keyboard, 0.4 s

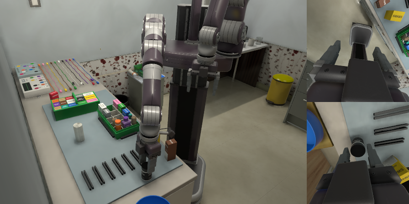R -13 639 614, -6 100 -3, -56 -1 83, 50. L 209 419 824, 0 100 0, -96 0 28, 94. Base. Camera 718, 1 50 86, 100 -2 0

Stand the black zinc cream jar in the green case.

R> f3
